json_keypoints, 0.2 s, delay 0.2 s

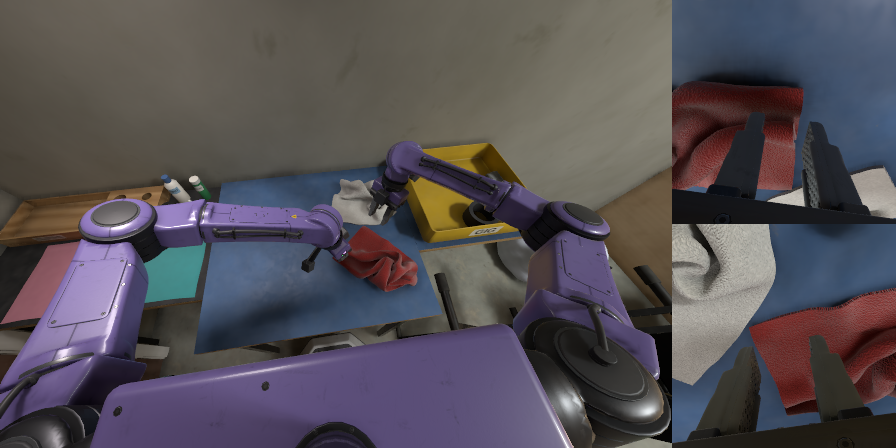R 493 -200 87, -15 18 -97, -81 -58 1, 40. L 404 -59 57, 14 -21 -97, 84 54 0, 32. Base. Head -8 58. Camera 119 -10 673, 53 -7 -85, -14 -99 0
{"right": {"points": [511.4, -221.7, 203.2, 517.6, -182.1, 86.2, 469.1, -217.0, 87.0]}, "left": {"points": [387.3, -34.0, 173.6, 425.7, -45.0, 57.6, 382.5, -73.0, 57.3]}, "base": [0.0, 0.0, 0.000], "head": [-0.141, 1.011]}

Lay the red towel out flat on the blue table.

{"right": {"points": [509.8, -187.6, 173.1, 513.2, -144.6, 57.2, 467.1, -182.6, 57.2]}, "left": {"points": [387.2, -35.3, 171.7, 426.1, -46.7, 55.8, 382.8, -74.7, 55.6]}}
